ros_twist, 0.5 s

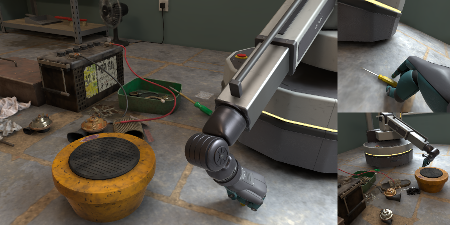R 424 255 19, -14 -31 -94, -91 42 0, 10, tips 15 27 122, 15 68 123, 6 36 87, -9 31 78, -18 32 70. Camera 793 685 517, -31 -84 -45, -94 34 3

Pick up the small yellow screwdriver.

twist: {linear: {x: 0.000, y: 0.000, z: -0.008}, angular: {x: 0.00, y: 0.00, z: 0.00}}
gripper: {position: 0.010}
thumb: {thumb_x: 0.000, thumb_y: 0.000, thumb_z: 0.000}
index: {index_x: 0.000, index_y: -0.005, index_z: 0.001}
middle: {middle_x: 0.000, middle_y: 0.000, middle_z: 0.000}
ring: {ring_x: 0.000, ring_y: 0.000, ring_z: 0.000}
little: {little_x: 0.000, little_y: 0.000, little_z: 0.000}
